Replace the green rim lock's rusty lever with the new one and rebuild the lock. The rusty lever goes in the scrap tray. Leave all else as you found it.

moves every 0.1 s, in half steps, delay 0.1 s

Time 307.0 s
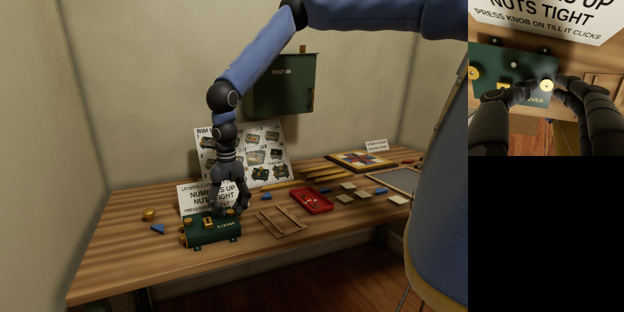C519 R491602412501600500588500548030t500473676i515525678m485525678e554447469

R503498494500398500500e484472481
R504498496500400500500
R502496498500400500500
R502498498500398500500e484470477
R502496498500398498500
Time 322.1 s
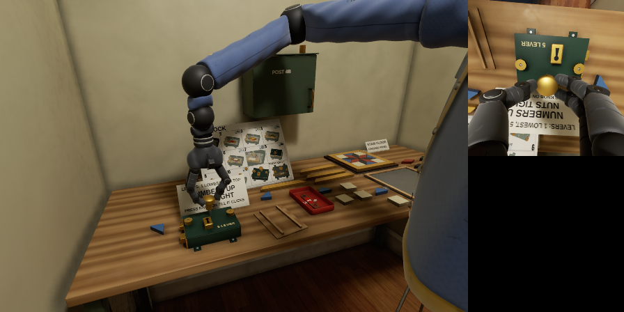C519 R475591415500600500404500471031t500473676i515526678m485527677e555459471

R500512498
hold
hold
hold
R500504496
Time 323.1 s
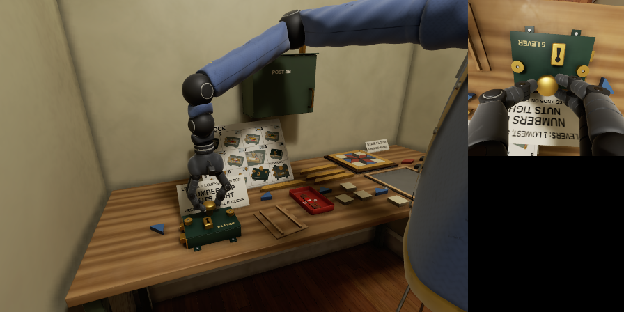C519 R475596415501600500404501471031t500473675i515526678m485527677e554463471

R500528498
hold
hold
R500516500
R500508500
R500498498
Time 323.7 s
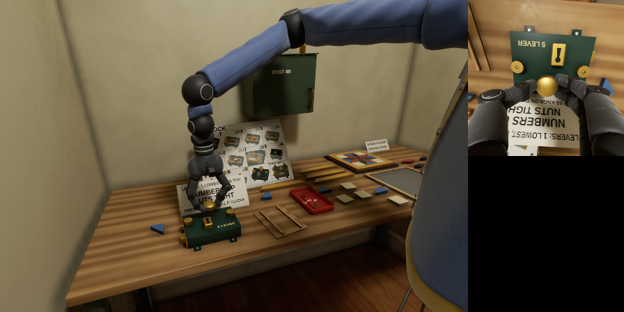C519 R475596415501600500404501471031t500473675i515525677m485527677e553462470

R500492498
R500490498
hold
hold
Rt500521493i500483495m500483495
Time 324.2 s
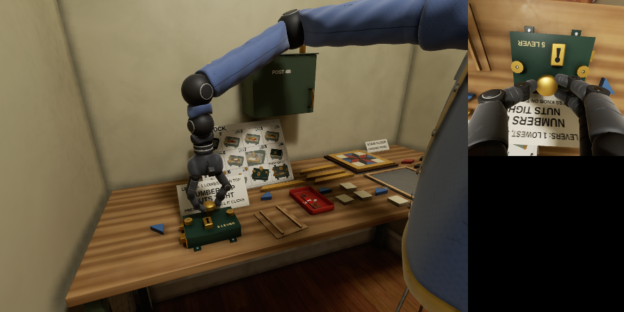C519 R475596415501600500404501471031t500473675i515525678m485527678e553462471

Rt500499500i500499500m500499500
Rt500499500i500501500m500501500
Rt500498499i500502499m500502499
Rt500497499i500503499m500503499
R502498498t500491501i500510500m500509500
R502484498t500483501i500518500m500517500
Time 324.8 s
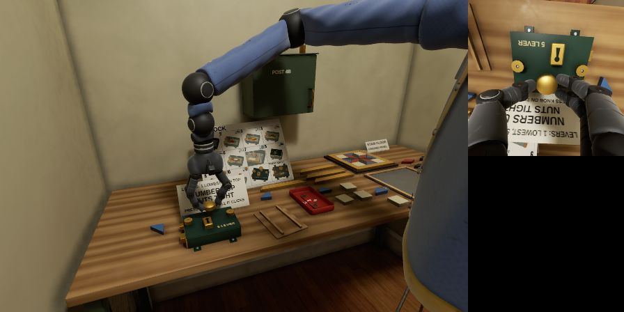C519 R475595415500600500404500471037t500470674i515529678m485530677e554462471

R500464498t500482502i500520501m500518501
R500440496t500487501i500514500m500513500
R500420496m500507500e510452499
R500410498e514442499
R500410498e514444497
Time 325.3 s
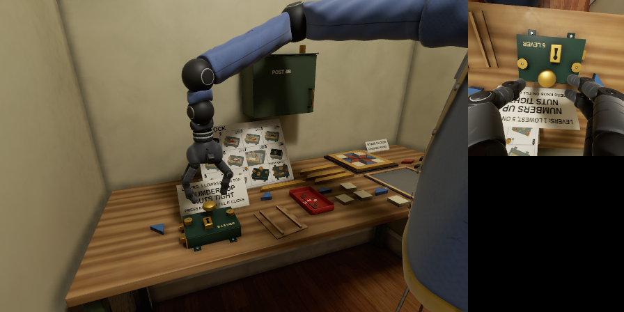C519 R475584415500600500404500471078t500449677i515550678m485549678e556455471

R500432498t500499500e514460499
R500452498
R500476496
hold
hold
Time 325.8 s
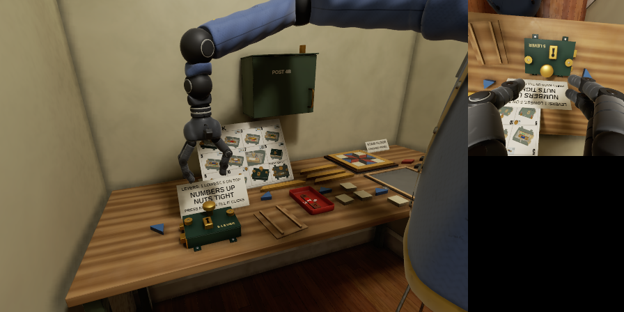C519 R475568415500600500404500471080t500448676i515551678m485550678e559444471

hold
hold
hold
hold
hold
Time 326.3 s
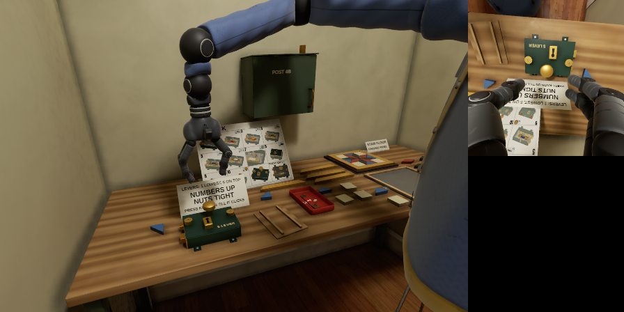C519 R475568415500600500404500471080t500448676i515551678m485550678e559444471

hold
hold
hold
hold
hold
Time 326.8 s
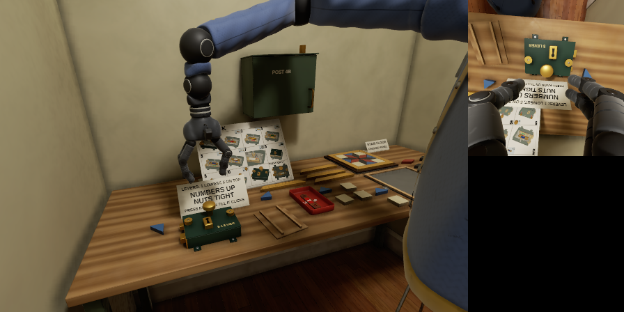C519 R475569415500600500404500471080t500448676i515551678m485550678e559444471

done
